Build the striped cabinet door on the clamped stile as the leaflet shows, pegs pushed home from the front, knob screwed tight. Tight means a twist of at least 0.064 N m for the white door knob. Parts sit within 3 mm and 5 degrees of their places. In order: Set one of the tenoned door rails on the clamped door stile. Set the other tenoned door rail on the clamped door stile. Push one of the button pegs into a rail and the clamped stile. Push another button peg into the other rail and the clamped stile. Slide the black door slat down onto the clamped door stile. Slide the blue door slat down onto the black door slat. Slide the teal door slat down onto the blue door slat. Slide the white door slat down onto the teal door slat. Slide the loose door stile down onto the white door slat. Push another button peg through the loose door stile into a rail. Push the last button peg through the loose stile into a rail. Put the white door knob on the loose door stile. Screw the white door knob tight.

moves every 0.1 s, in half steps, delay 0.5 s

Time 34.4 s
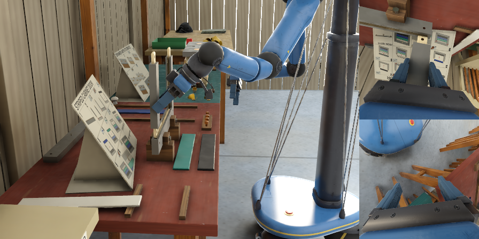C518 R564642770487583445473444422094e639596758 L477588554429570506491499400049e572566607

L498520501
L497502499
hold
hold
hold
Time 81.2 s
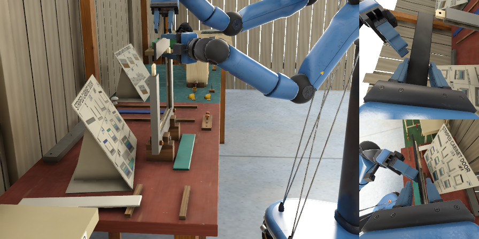C518 R481535606495579439400500509037e547533666 L482545598429500571500600499052e593579576

hold
hold
hold
R500500500
hold
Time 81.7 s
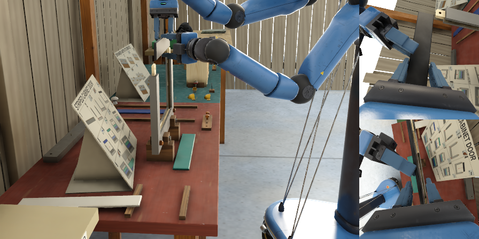C518 R482542606497593463400500509037e547525658 L482545598429500571500600499052e593580576

hold
hold
hold
hold
hold
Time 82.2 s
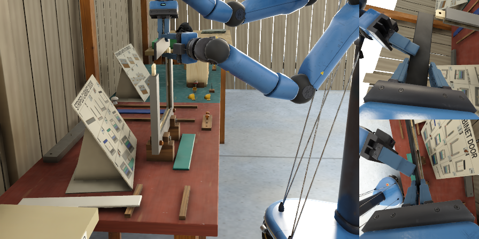C518 R482543606498594466400501509008e547524658 L482545598429500571500600499052e593580576

hold
L503496501
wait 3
L501498502500500500524
hold
R502500499501502502500
L503498501
hold
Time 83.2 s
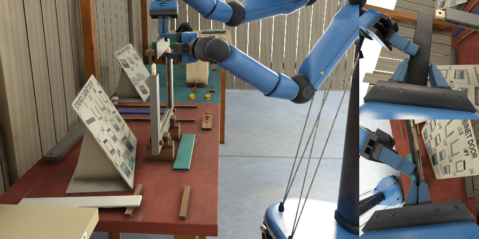C518 R482543606498594465400501509007e547524658 L482545598429501571501600499052e593580576

hold
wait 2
R500498500
hold
L504500499
L511500494
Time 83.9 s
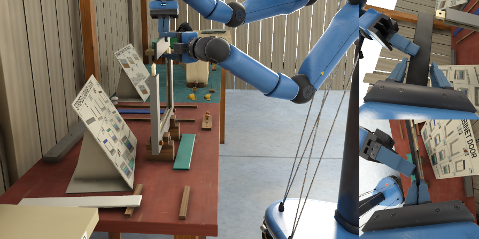C518 R482543606497594466400500510007e547525658 L483545598429501571500600499067e593580576

L521498488
L532498482
L543500483
L548498485
L554498489
L563498492
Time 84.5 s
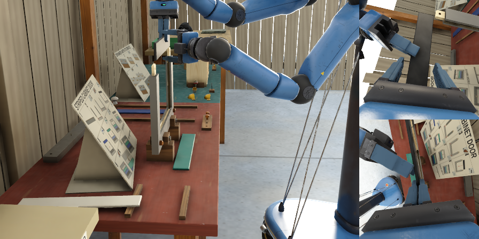C518 R482543606497594466400500510007e547525658 L484545598429501571500600499076e594580576

L571500491
L580500493
L578498491
L566498493
L545498496
